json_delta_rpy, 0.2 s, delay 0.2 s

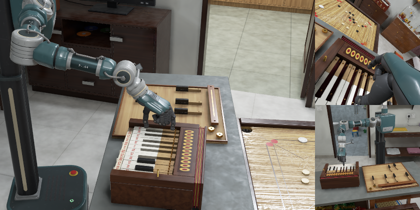R 489 -609 176, 5 1 -100, 95 -32 5, 49, tips 15 3 124, 15 91 125, 6 43 74, -10 40 66, -21 39 60. Base. Camera 310 -1855 960, 12 86 -49, 99 -12 2

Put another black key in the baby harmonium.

{"arm": {"position": {"x": 21.4, "y": 41.2, "z": 0.2}, "rotation": {"roll": -0.1, "pitch": -0.2, "yaw": 0.6}}}
